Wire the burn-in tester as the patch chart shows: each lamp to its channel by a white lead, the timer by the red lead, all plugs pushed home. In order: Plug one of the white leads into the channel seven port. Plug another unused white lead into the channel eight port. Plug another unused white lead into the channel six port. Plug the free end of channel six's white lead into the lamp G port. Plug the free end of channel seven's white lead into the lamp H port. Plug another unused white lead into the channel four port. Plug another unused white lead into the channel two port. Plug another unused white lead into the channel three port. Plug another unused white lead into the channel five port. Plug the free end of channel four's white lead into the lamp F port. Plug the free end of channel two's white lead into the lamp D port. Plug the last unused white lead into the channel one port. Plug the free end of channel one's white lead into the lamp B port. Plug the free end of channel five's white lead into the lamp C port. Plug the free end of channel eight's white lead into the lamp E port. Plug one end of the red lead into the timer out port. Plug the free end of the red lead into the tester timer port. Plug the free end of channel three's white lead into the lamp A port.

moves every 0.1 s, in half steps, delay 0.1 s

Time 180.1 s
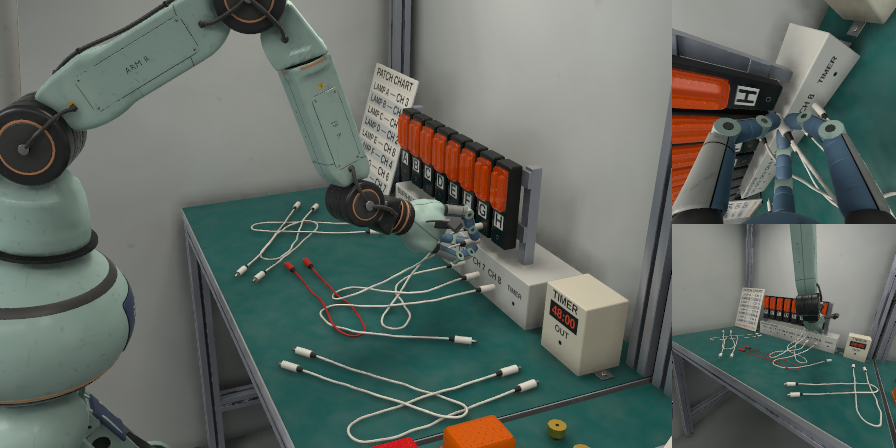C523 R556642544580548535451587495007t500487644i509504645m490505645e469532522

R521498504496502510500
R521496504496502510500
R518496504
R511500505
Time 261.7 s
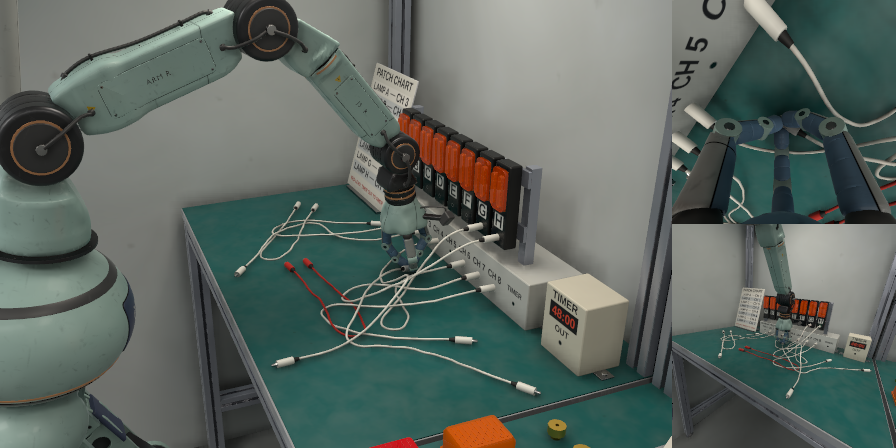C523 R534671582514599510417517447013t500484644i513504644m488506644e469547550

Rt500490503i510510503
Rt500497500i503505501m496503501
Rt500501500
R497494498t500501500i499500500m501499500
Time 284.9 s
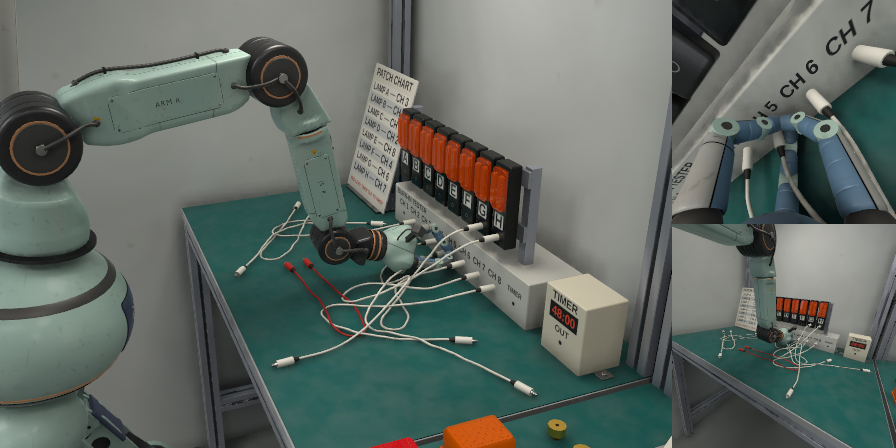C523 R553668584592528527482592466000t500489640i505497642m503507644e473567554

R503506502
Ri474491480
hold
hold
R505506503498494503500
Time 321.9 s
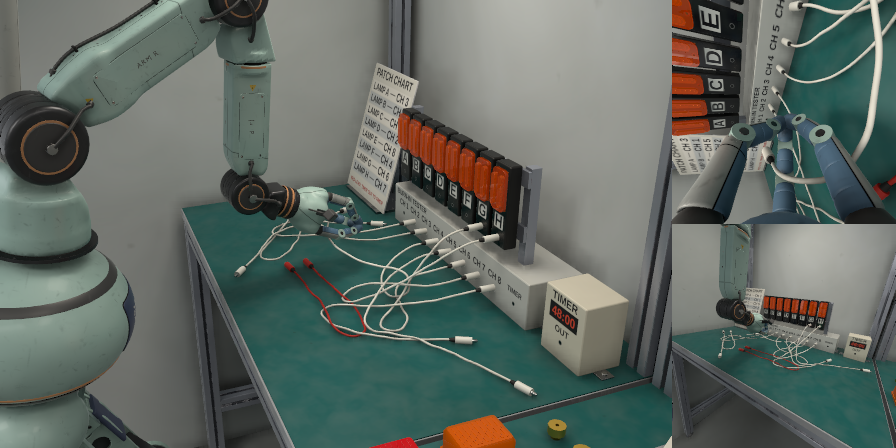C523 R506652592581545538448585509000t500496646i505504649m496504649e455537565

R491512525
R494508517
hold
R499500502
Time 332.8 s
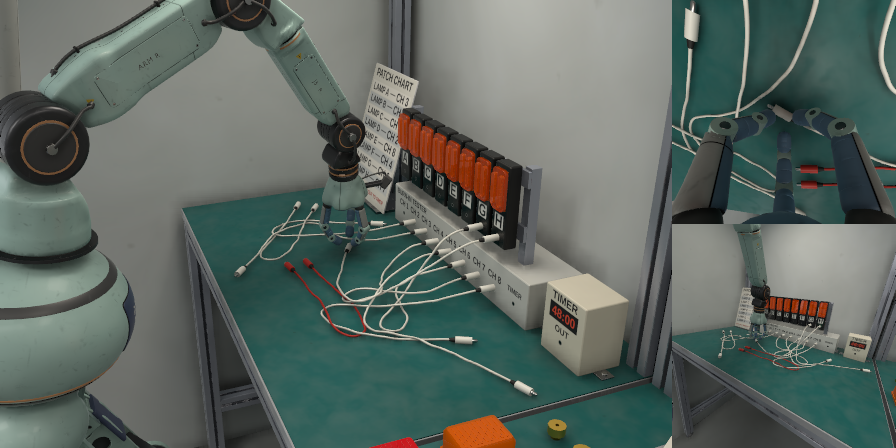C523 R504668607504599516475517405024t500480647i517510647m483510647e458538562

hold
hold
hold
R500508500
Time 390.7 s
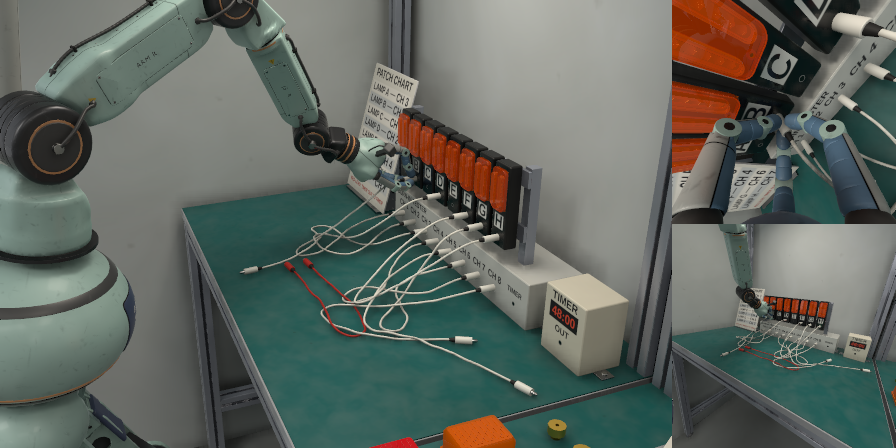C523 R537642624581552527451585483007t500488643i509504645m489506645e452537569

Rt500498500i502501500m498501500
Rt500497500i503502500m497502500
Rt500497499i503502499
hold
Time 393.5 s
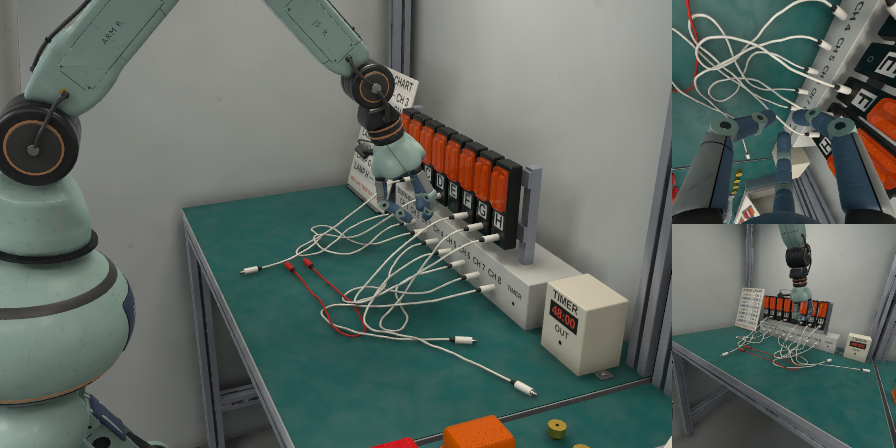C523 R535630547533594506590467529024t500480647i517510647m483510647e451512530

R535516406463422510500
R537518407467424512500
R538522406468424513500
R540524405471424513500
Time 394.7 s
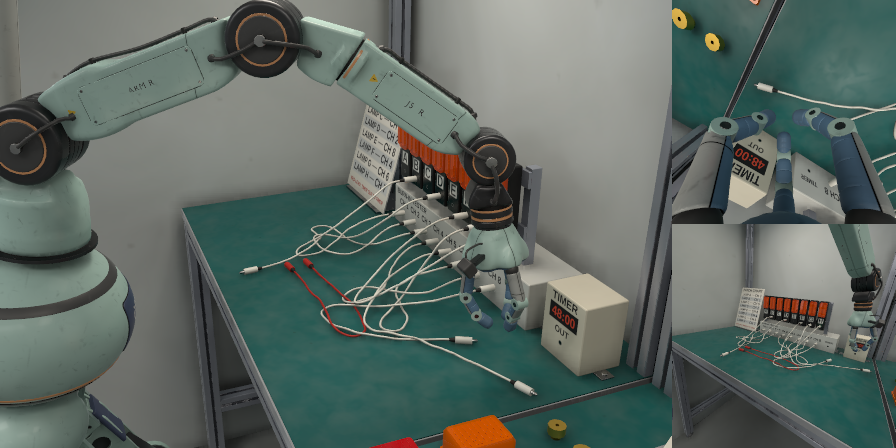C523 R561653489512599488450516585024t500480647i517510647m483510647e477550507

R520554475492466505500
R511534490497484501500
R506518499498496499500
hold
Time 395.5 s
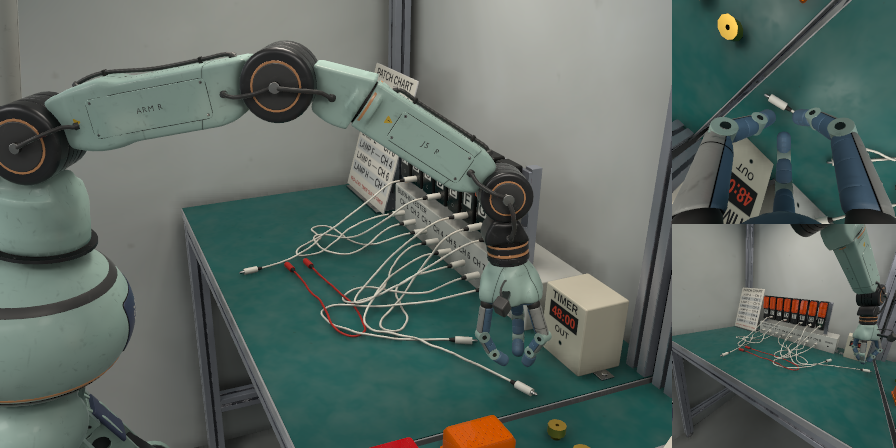C523 R564662485511598487437518576024t500480647i517510647m483510647e480561505

R508524484
R508522484
R506518490
R504516498500498500500
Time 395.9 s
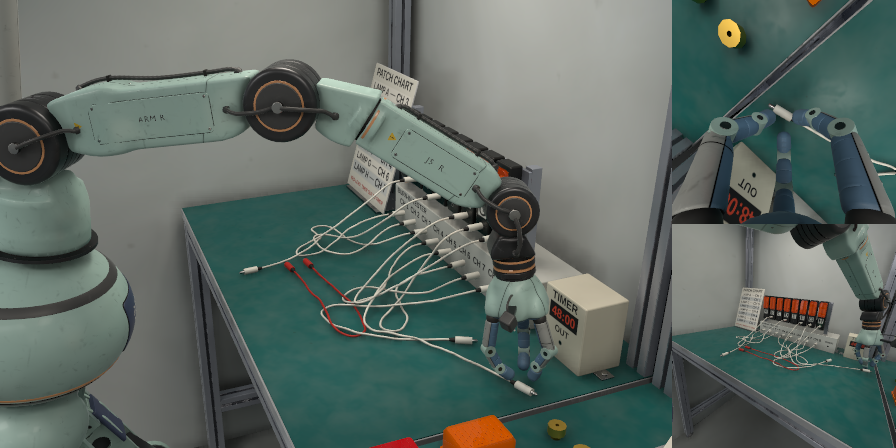C523 R566667482511598487437517576024t500480647i517510647m483510647e481567503

R502510501
hold
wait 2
R497506501
R497512501
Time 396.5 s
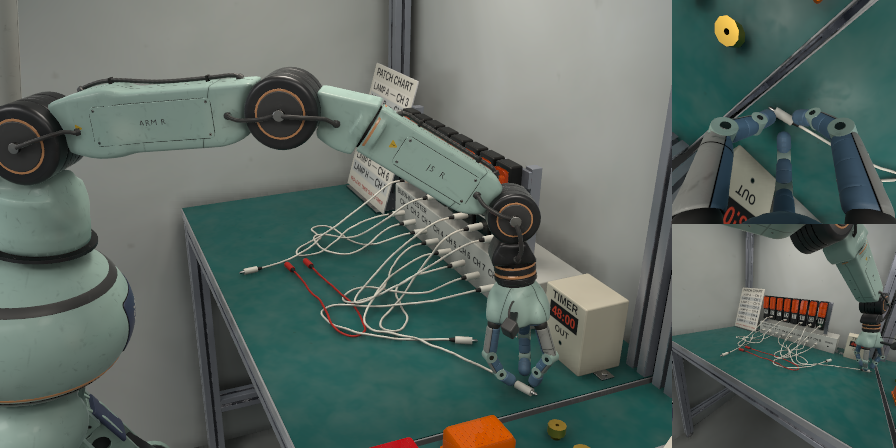C523 R566669482511598487436517575024t500480647i517510647m483510647e481568503

R497514501
R500512500
R501508498
R503504495
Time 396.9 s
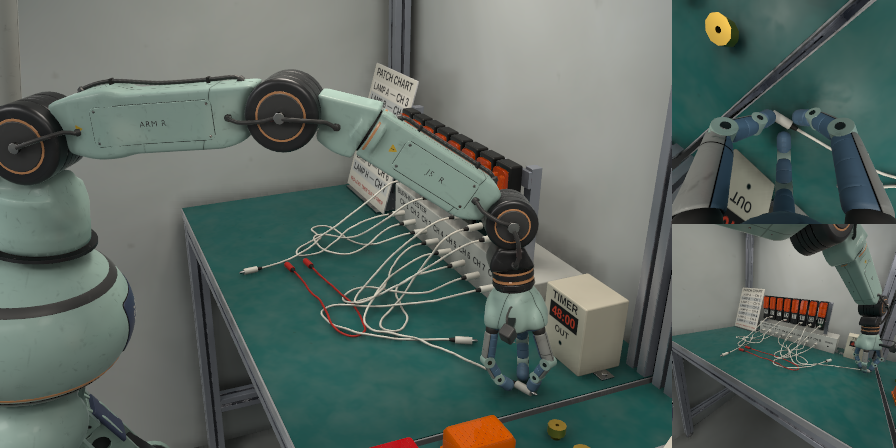C523 R565671482511598487436517575023t500481647i517510647m483510647e481570503

R504506493t500499500
R504506493
R503504495
R501504498
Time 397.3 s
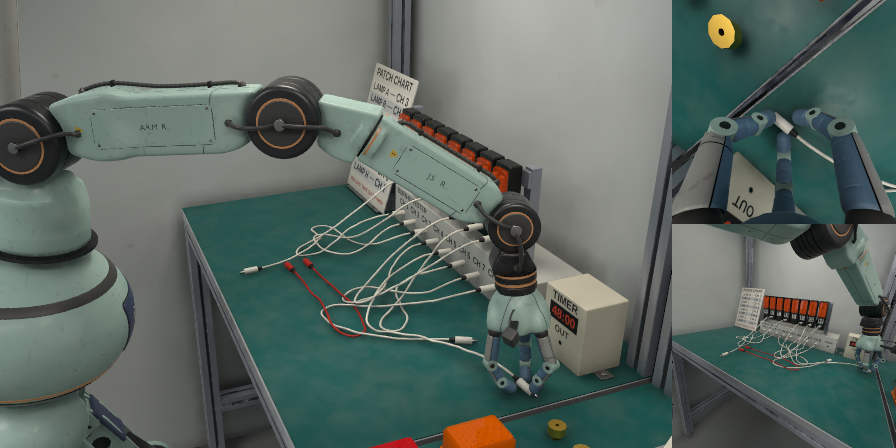C523 R566671481511598487436518575023t500481646i517510647m483510647e481572502

R500504500t500499501
Ri495497500m505497500
hold
Rm505497500
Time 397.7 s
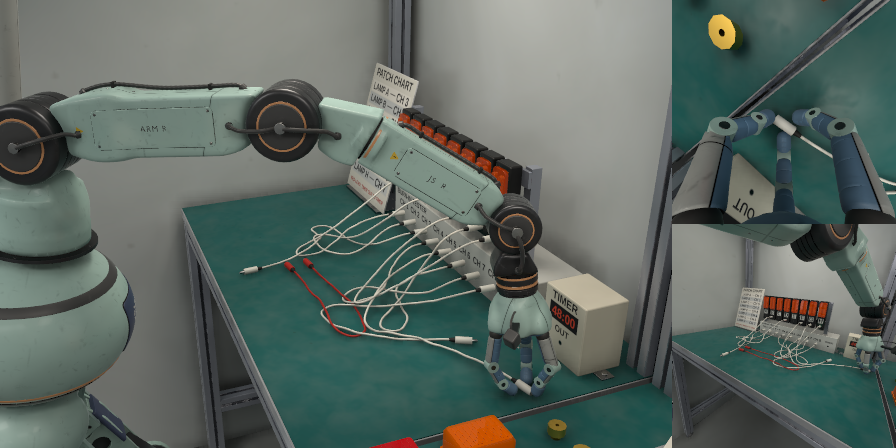C523 R566672481511598487436517575021t500479647i515509647m485509647e481573502

Ri495497500m505497500
Ri495497500m501500500
Rt500507498i493496496m508496496
Rt500517492i481489486m520489486
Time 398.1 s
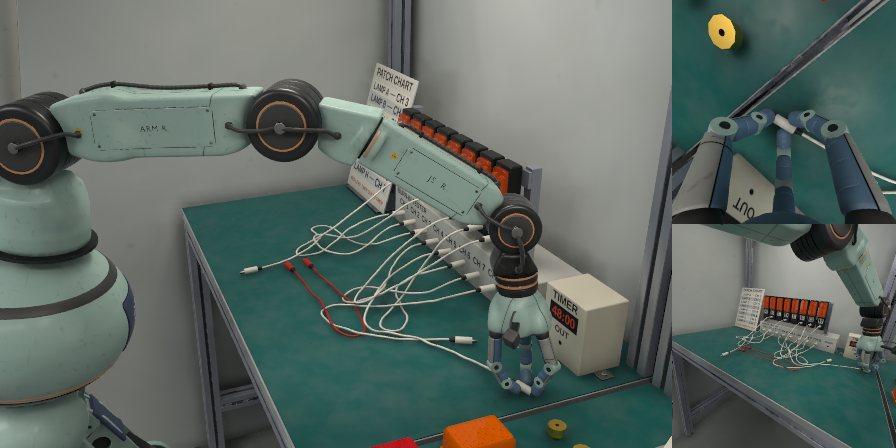C523 R566672481511598487436517575017t500479647i512507648m487507648e481573502

Rt500525486i471484476m530483476
Rt500526485i471485476m531482474
Rt500520488m529485477
hold
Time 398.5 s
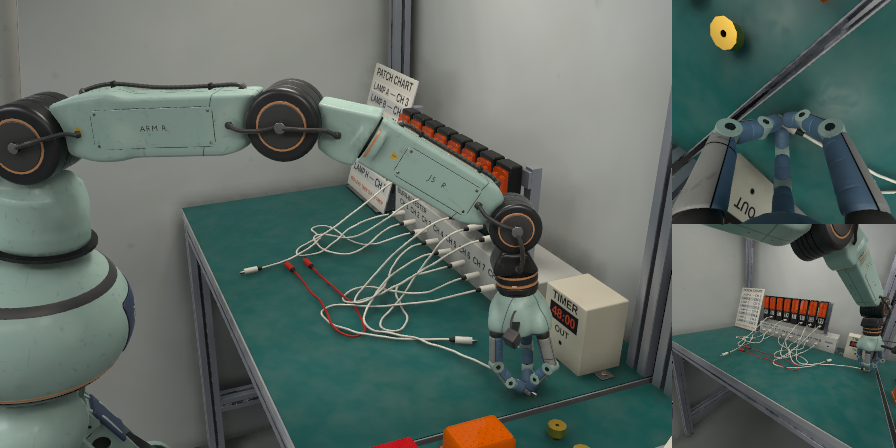C523 R566672481511598487437518575004t500489643i510501644m490503644e481572502

hold
R499500502t500522485i467485470m533484469
R499498502m534483469
R500498500t500514491i475490480m525488480
Rt500498500i495501496m506500496
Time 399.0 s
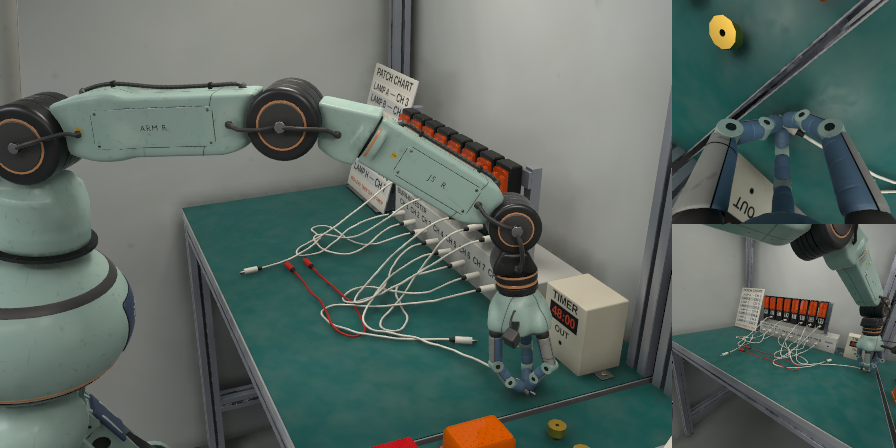C523 R566672481511598487436517575003t500490642i510500644m490503644e481572502

Rt500486504i511510502m490509502
Rt500483505i514512503m487511503
Ri514513503m485511503
Rt500495501i506507501m493505501
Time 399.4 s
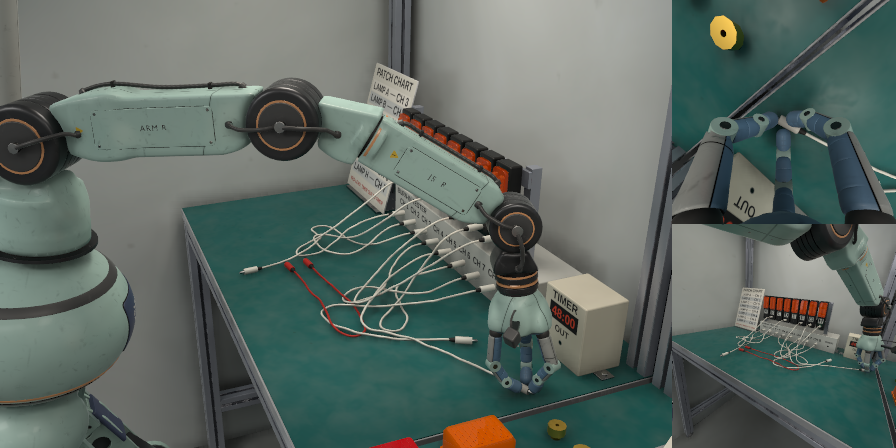C523 R566671481511598487436517575021t500480646i516507645m485508645e481572502

Ri501502500m498501500
R499498502
R494486506m501499500
R491474511t500505500i496498500m504497500
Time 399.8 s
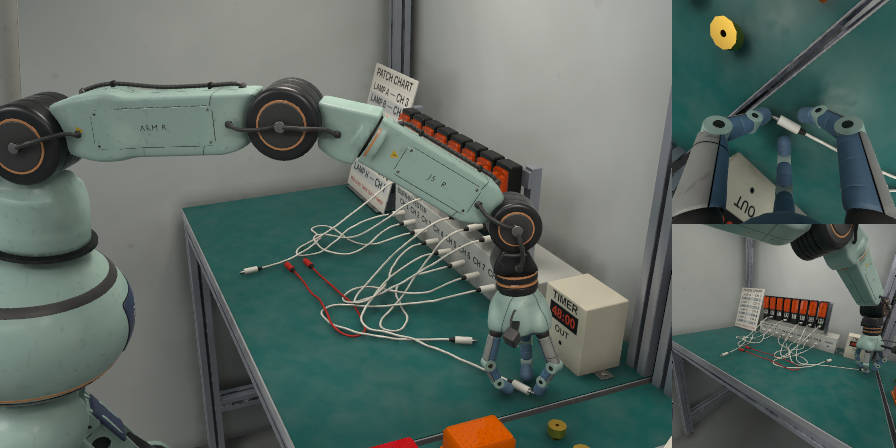C523 R566671481511598487436517575035t500475647i522513646m478513646e481570502

R488466516
R487468518i496498500m504498500
R489472514t500503499i496498499m504498499
R492480509t500509496i489494495m511494495
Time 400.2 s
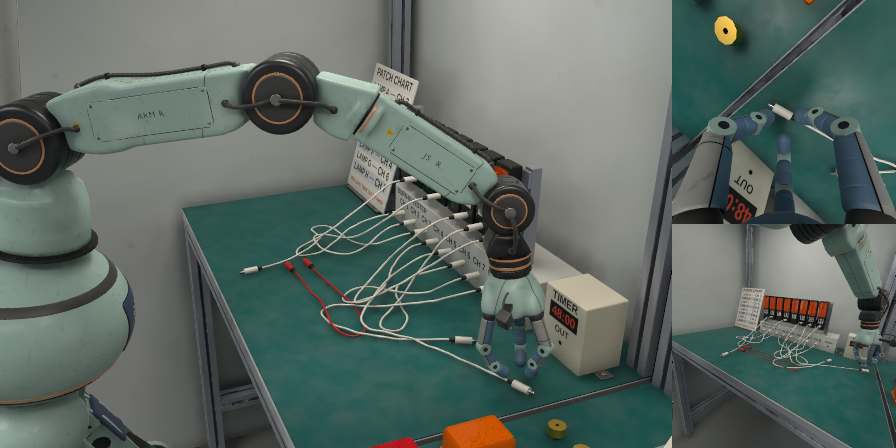C523 R563664484512598487437518575026t500480647i518511646m482511647e480560504

R495488504t500503499i497498499m504498499
R498494503t500498501i502501501m498501501
Ri505503503
hold
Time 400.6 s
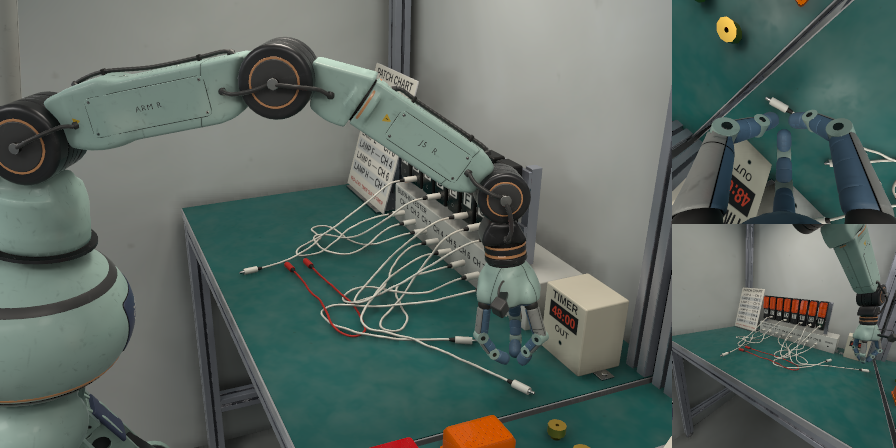C523 R563662486511598487436517575019t500482646i515509645m485508645e479558505

hold
R508518491500496500500
R514536485500492500500
R509536489500492500500
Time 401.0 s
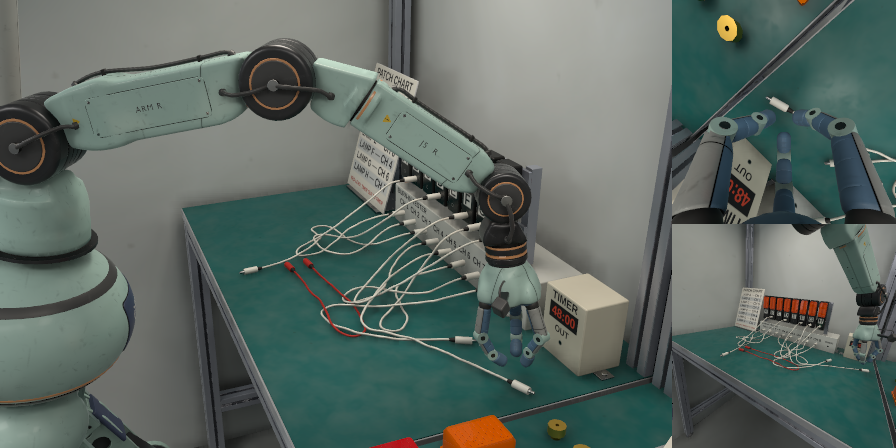C523 R564664484511598487435517574023t500480646i517510646m483510646e480563504

R504522498
hold
hold
hold
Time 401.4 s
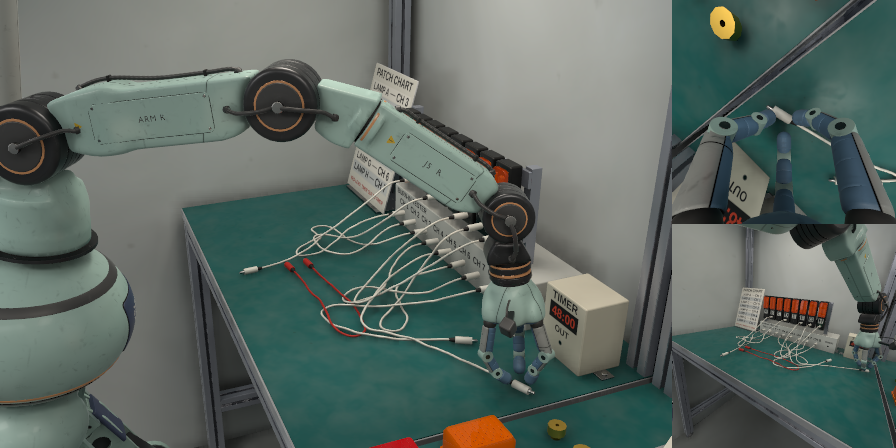C523 R564669484512598487433517572023t500480646i517510646m483510646e481566503

hold
R501506498
R500512496
R500514496
R501514498
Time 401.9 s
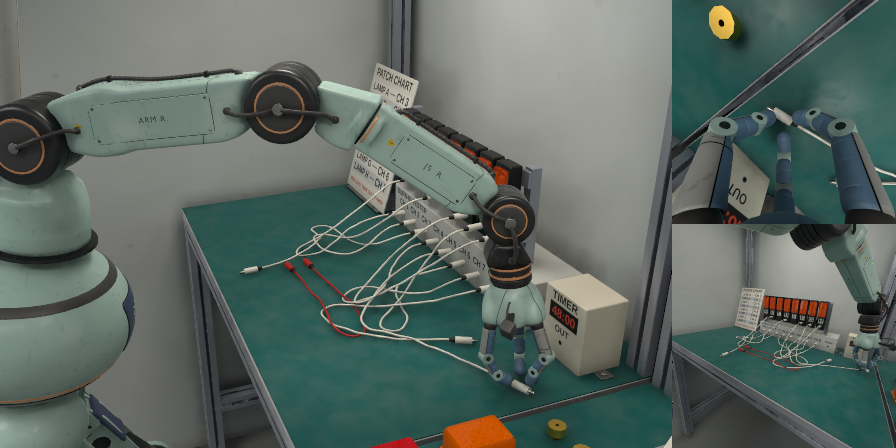C523 R565670483512598487433517572023t500480646i517510646m483510646e481567503

R503510499
R505504496
R506504494
R504506493
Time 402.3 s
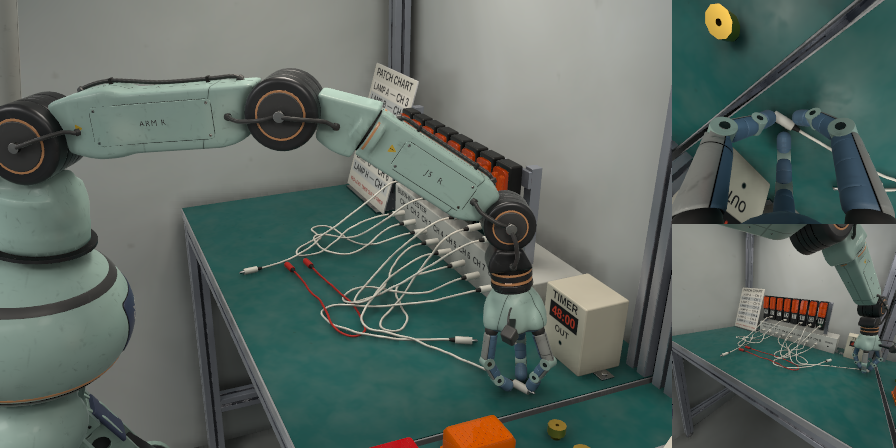C523 R565671482512598487433518572023t500481646i517510646m483510646e481570503

R502506497t500499501
hold
Rt500499501
hold
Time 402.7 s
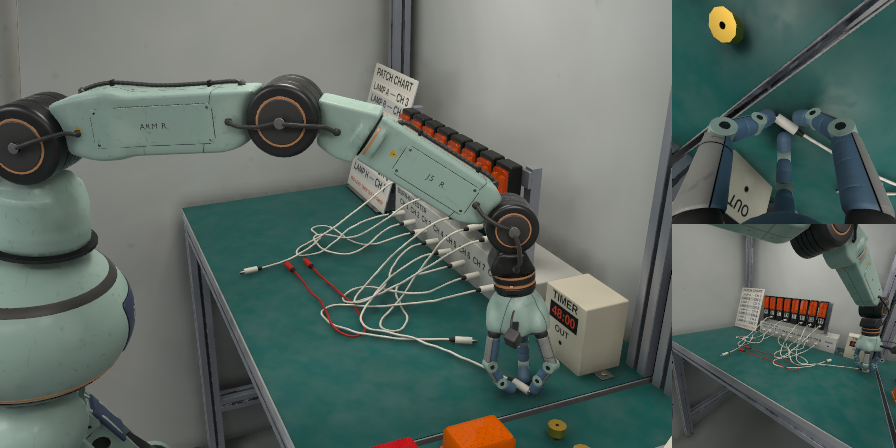C523 R566672482512598487433518572024t500480647i517510646m483510646e481571502

Rt500506499i496498500m504498500
hold
Rt500506499i496497500
Rt500499500i496497500m504498500
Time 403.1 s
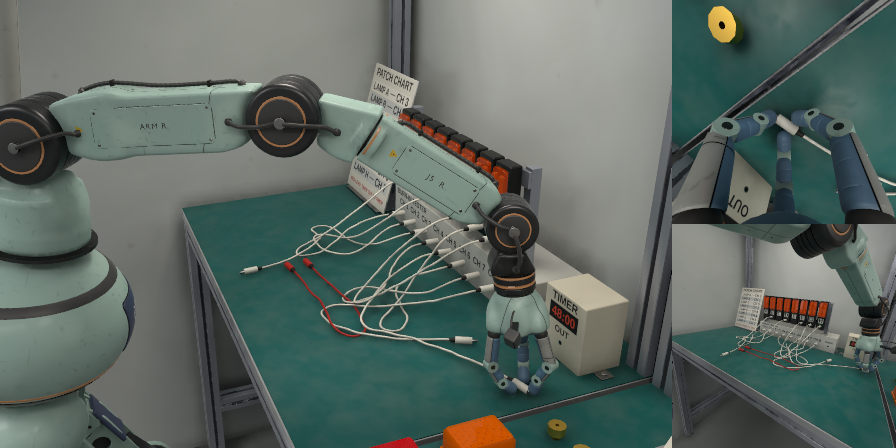C523 R566672482512598487433518572017t500484646i514508647m486508646e481571502

R500502500t500498500i496497500m504498500
Rt500500501i499500500m500499500
Rt500511496i488493493m511493493
Rt500520490i476487483m523487484
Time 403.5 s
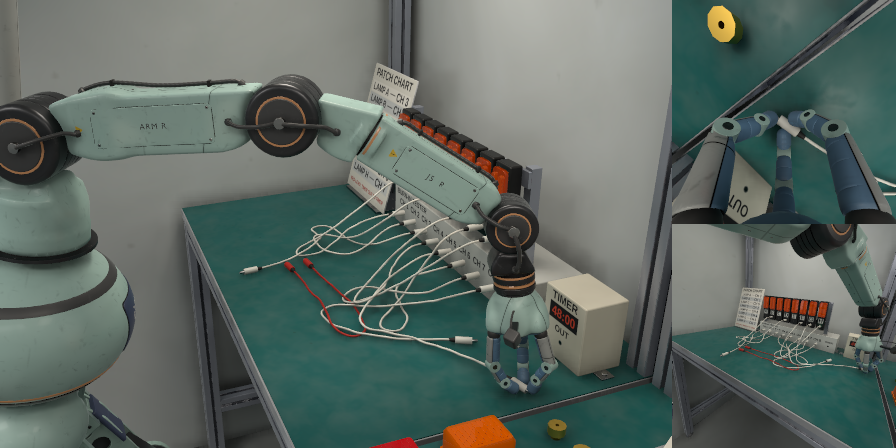C523 R566672482512598487433517572014t500484647i513507647m487507647e481571502

Rt500526484i469483474m530483475
Rt500523485i472486477m527488479
Rt500518488i473487478m527488479
Rt500514491
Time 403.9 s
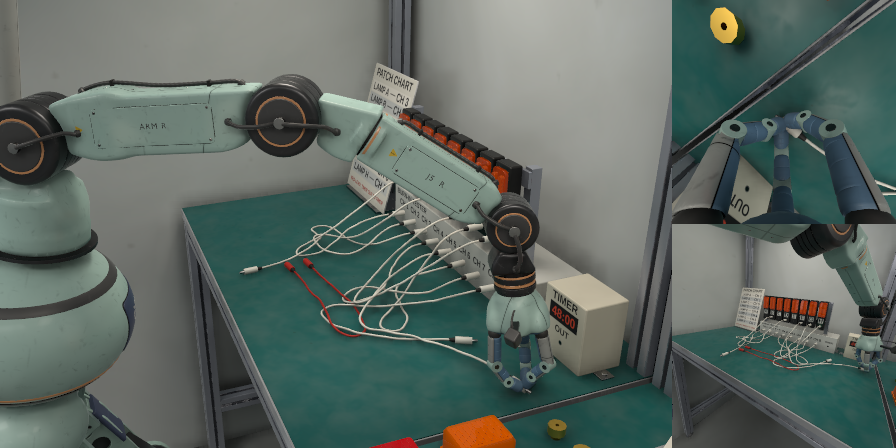C523 R566672482512598487433518572001t500495641i509503645m490502644e481571502

hold
hold
R500500500t500519486i467484470m533485471
R500498500i467484469m533485470
Rt500511492i475488480m525490481
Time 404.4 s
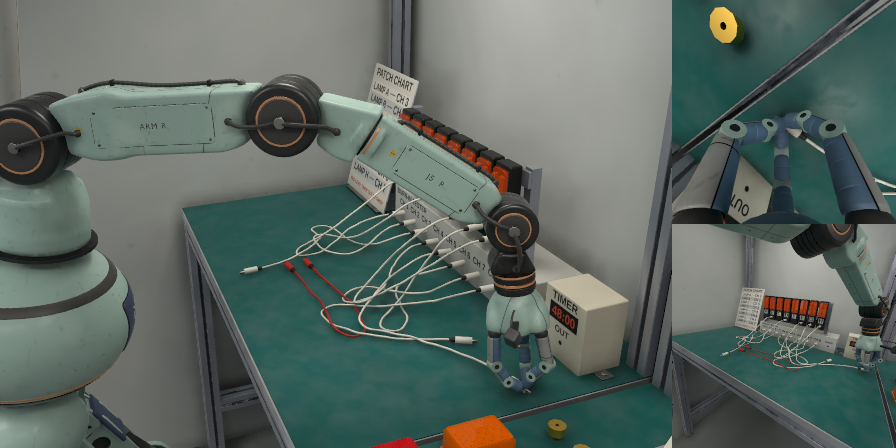C523 R566672482512598487433517572001t500495641i509503645m490502644e481571502

Rt500494501i495500495m505501496
Rt500482505i510509502m490509502
Rt500480506i513511503m487511503
Rt500483505i515511504m486512504
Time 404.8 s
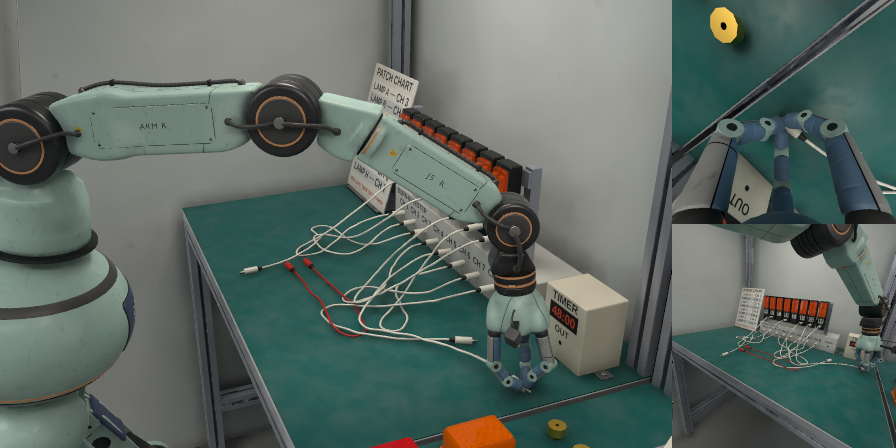C523 R566672482512598487433517572013t500484644i512506644m487506644e481571502

Rt500494501i507505501m493505501
Ri502501500m499501500
R499498502t500502500
R494486506t500501500i499499500
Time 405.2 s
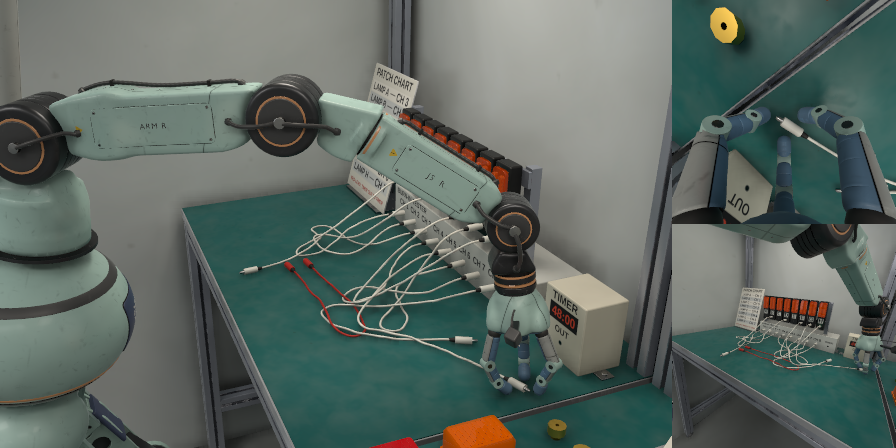C523 R566672482512598487433517572036t500474647i522513647m477513646e481571502

R488474511t500505500i496497500m504498500
R486468515t500505500i496497500m504498500
R485468517i496498500m504498500
R487472513t500507497i491495496m508495496
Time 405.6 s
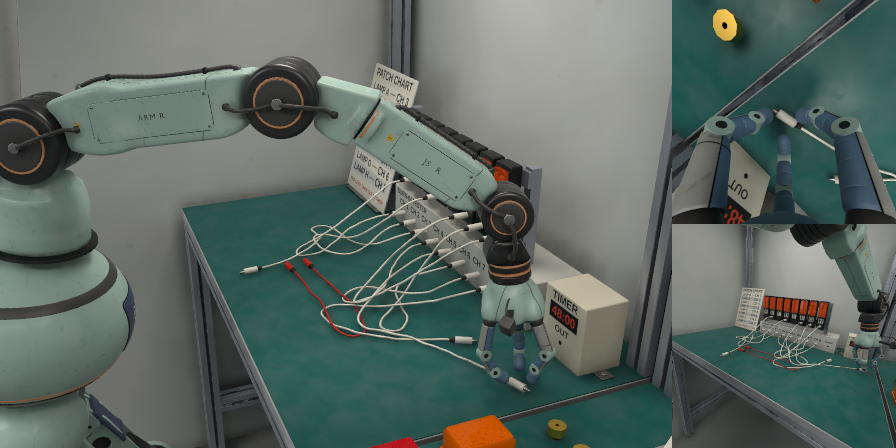C523 R564666484512598487433518572028t500479647i519511647m481511646e480561504

R492480509t500501500i499499500m501499500
R496488507
R498494503
hold
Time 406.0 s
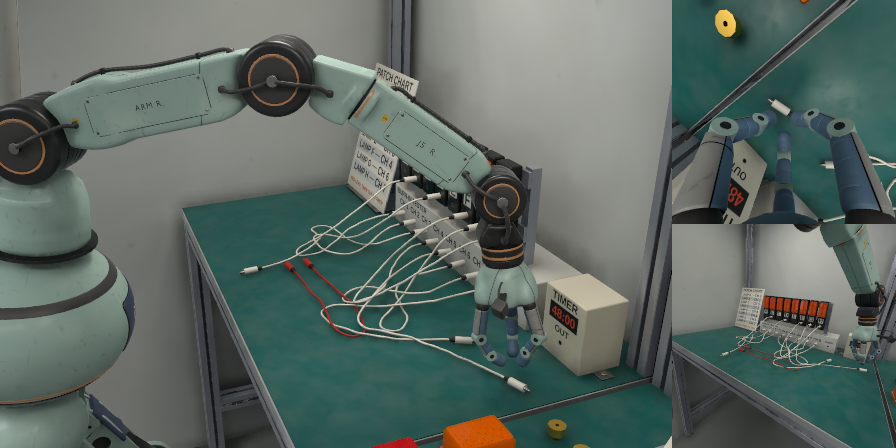C523 R562662486512598487433518572022t500481646i517509646m483510646e479557505

hold
hold
R507520497500506500500
R511536493500510500500
